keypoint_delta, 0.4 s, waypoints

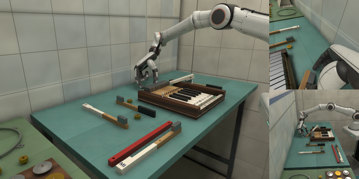R 73 313 1032, 21 85 -48, -98 21 -5, 31, tips 21 30 176, 21 103 178, 9 62 106, -14 58 94, -30 56 85. Base. Camera 350, 0 31 95, 100 1 0

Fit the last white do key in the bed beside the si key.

R503511500503500501494501501t500500500i500500500m500500500r500500500l500500500 B500500500
